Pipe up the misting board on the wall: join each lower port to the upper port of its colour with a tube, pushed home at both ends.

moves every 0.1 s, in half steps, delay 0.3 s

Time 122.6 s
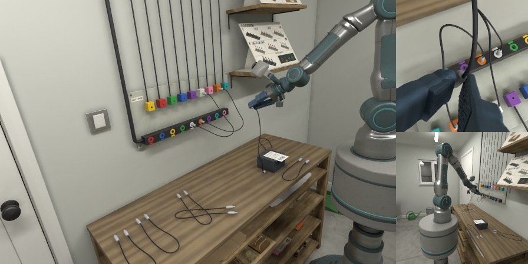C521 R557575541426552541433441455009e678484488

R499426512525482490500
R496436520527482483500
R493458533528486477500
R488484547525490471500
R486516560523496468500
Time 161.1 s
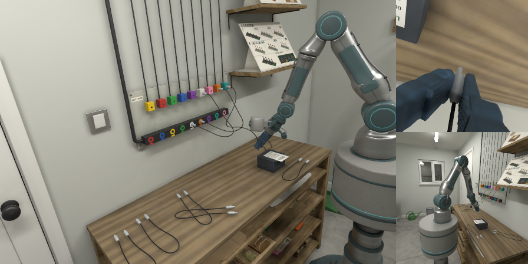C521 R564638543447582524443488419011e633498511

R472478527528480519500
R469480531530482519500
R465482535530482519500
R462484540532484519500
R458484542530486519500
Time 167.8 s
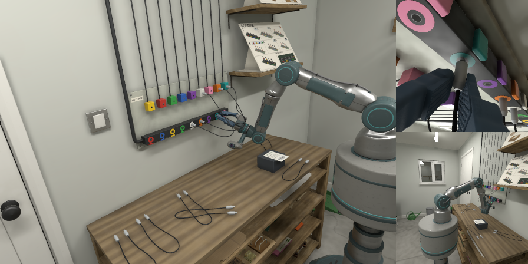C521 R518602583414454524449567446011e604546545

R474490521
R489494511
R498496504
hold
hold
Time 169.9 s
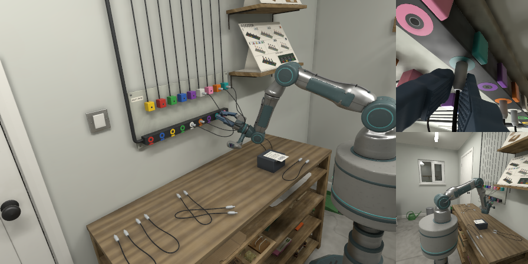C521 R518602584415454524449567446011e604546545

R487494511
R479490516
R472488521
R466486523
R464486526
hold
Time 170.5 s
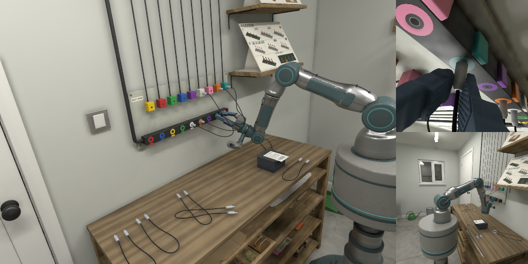C521 R518602584414454524449567446011e604547545

R464488524
hold
R464486522
R464484522
R466484523
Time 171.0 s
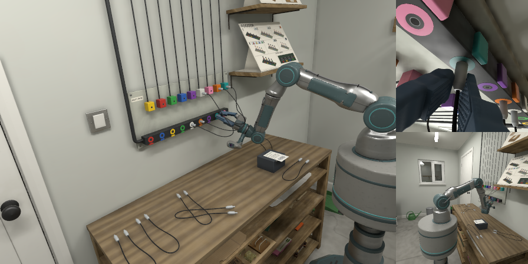C521 R518602584415454525449567446011e604547545

R466484525
R466486527
R466490525
R466488525
R468488523
R481492514
R495496507
R498498504
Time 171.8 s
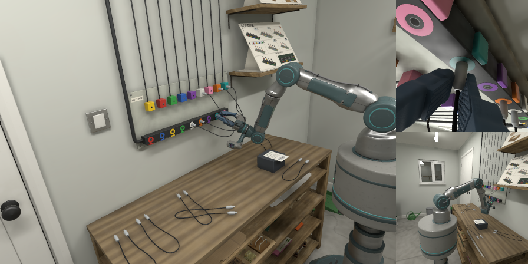C521 R518602584415454524449567446011e604548545

hold
hold
R496496504498500498515
hold
hold
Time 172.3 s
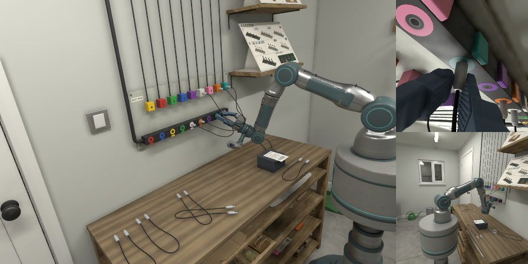C521 R518603584415454524449567446011e604546545

hold
R506496497
R512500495
R517508492
R529526489493500493500
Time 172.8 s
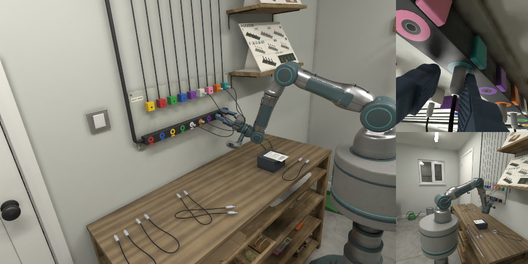C521 R517603585414455524449567446026e605546545

R541544486485500485500
R553556485476500480500
R557562484474500476495
R553554487483504469500
R545540492493508465500
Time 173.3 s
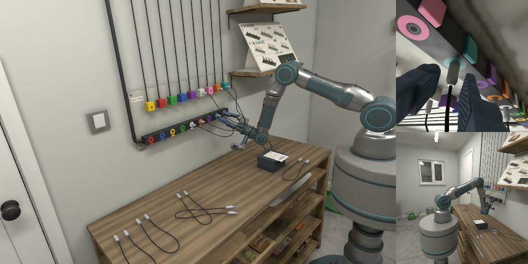C521 R523609582411462527454566441026e606544546

R541528492498510462500
R543526492500510460500
R547526491502510460500
R550528493502508460500
R552528493502506460500
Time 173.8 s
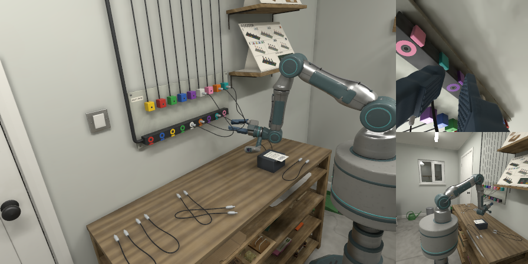C521 R536621580407492535470571436021e613532544

R551528491502506460500
R555526489502504460500
R555526489504502459500
R557522490504502459500
R557520488502502460500
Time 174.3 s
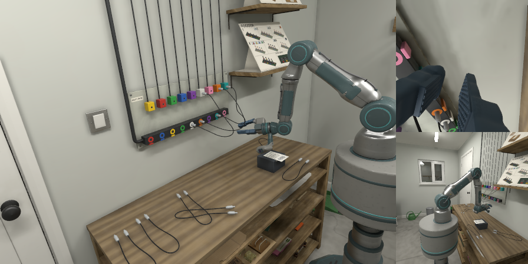C521 R548629578412523541493579439021e621520539

R561516484502500460500
R563514482502498460500
R569508481502496460500
R572502479500496460500
R574496477500494460500
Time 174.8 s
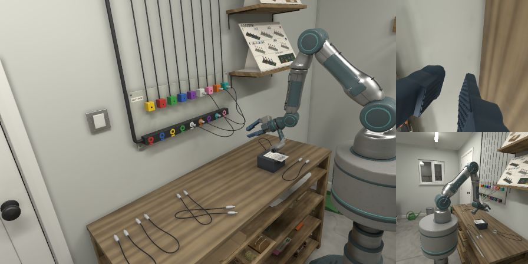C521 R563635575425551542521579442021e630509532

R576492473500492460500
R574488473498492460500
R572488473496490460500
R566492476494488462500
R562502476492488463500
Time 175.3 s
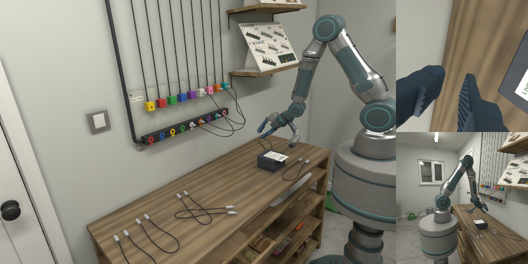C521 R582635569445574539550567445021e642497521

R554518475488488463500
R546534475485488465500
R542550494481492466500
R544558514479494466500
R541552526477494468500
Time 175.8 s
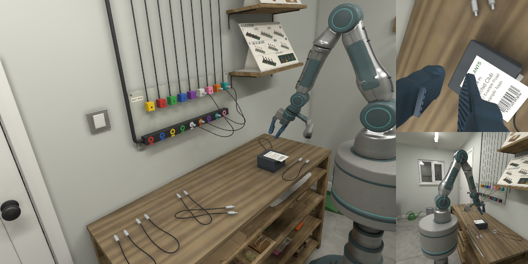C521 R597637562468591528574542448021e648493517

R539540528475494470500
R539534530473494472500
R542534536471494475500
R542536544470496477500
R543534548468498481500
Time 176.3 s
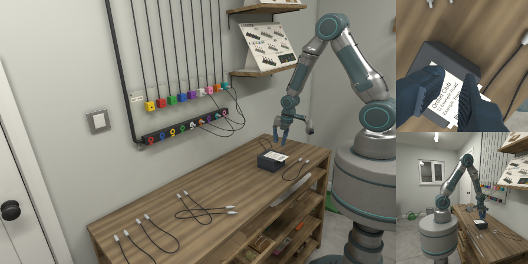C521 R607649566494600507585508448021e641502531

R537534551464496485500
R527530554463494490500
R514526557463492493500
R502522558466488497500
R489516557466486503500
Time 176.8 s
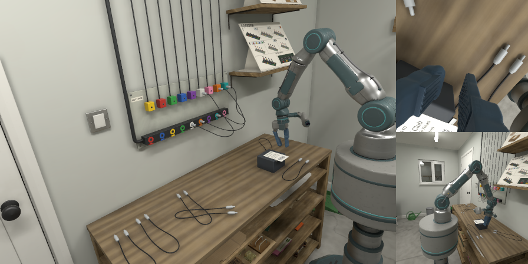C521 R617659579512597477586479454021e638519552

R477512558467482507500
R464506560469480511500
R453502557473478515500
R456498546481482514500
R469496531489488511500
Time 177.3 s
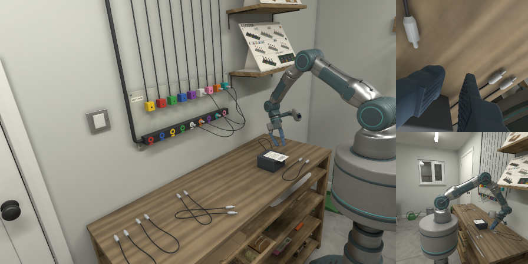C521 R614664594516585449591468475021e636543570

R483496514495494507500
hold
hold
hold
hold
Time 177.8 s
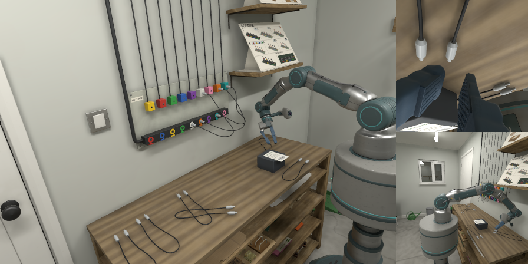C521 R606664604515578440596473490021e633557574

hold
R498498496
hold
R498496496
hold
hold
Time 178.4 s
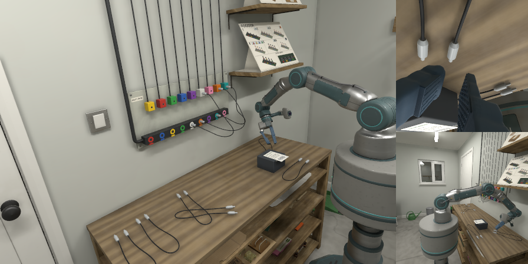C521 R606664604515579440596474490021e633557574

hold
R501512494492502503500
R501528490482504504500
R501544488472506505500
R501550486468506503500
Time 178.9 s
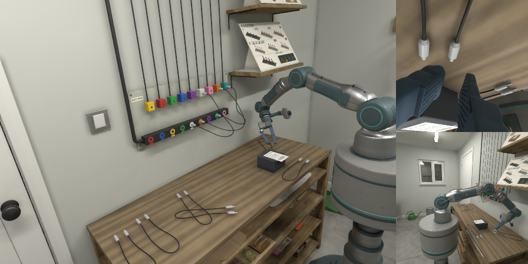C521 R606664603515578439596474490021e633558575

R501544486478504502500
R501532488
R499516492
R501512494
hold
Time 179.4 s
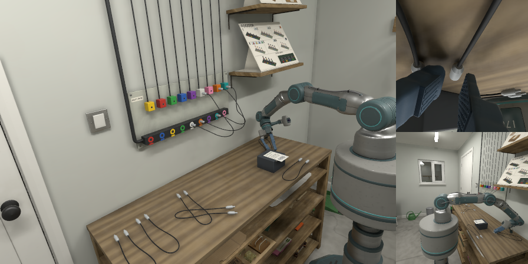C521 R606675601511565425596474491021e634579579

R502508496500500498479
hold
hold
hold
hold
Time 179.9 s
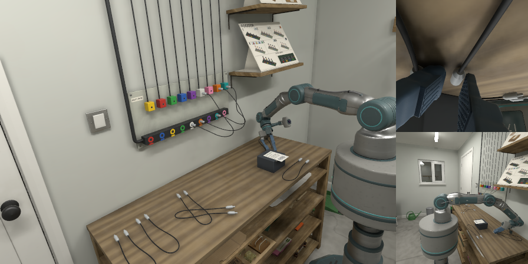C521 R606676601510565425597475491015e635581579

hold
hold
R504496496
R504488496
R502476498
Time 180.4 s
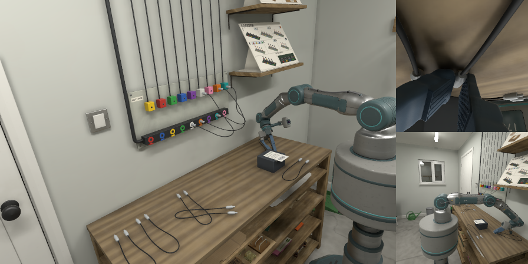C521 R606677601510565424596474491010e634581579

R500462500
R500450504
R503444508
R503448508
R503458506
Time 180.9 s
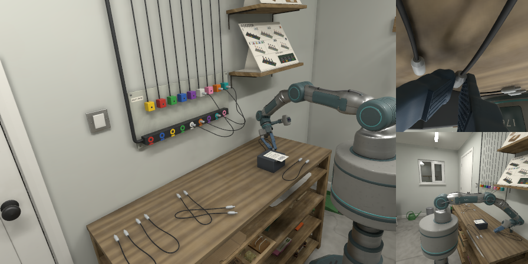C521 R606671601510565425596474491010e635576579

R500474502
hold
hold
hold
hold
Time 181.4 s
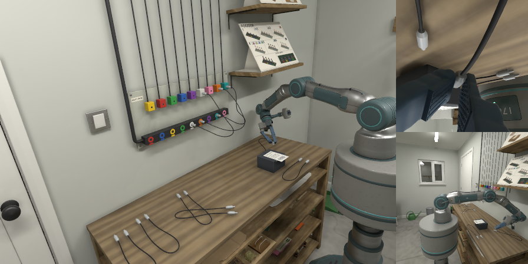C521 R606662603510565425596474491010e636571579

R512490483502510502500
R525478465502518502500
R537458450504528502500
R541442444506534501500
R537426446506538501500
R528418453506540501500
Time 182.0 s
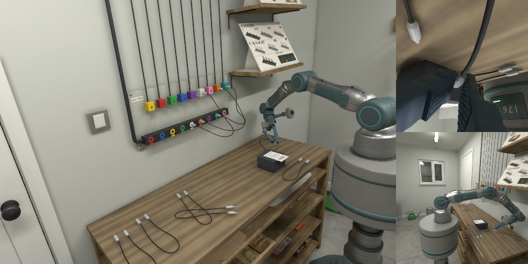C521 R610659598501566425595475480010e640557578

R515418464504538500500
R506422475504538502500
R498422482504538502500
R496418482504538502500
R492410485504538502500
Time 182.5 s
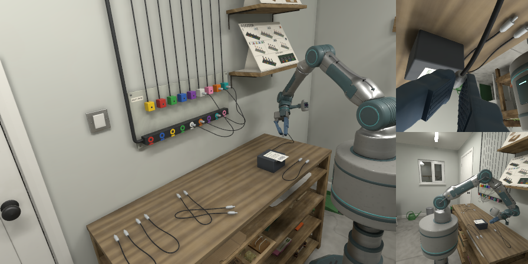C521 R616640588476570433582478448010e654527567

R491406487504538502500
R487400489504538502500
R485398491504538504500
R485398491504538504500
R485398491504538504500
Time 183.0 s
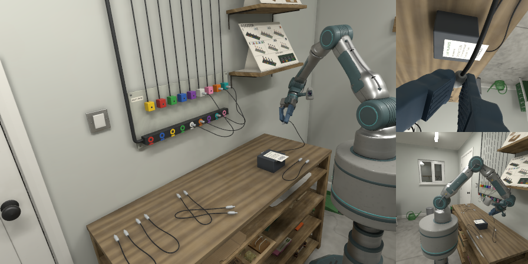C521 R614618584454573448560482422010e663507550

R485398491506538501500
R485398491506538501500
R487398491506538501500
R485400491504538504500
R483404488504538504500
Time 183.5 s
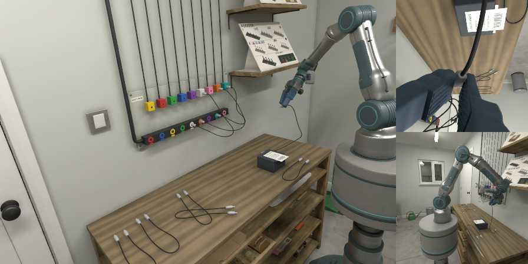C521 R611592583439574471530487405010e670492525

R481408486506538503500
R476412480506538503500
R472416479506538501500
R467424473506538501500
R463428471506538503500
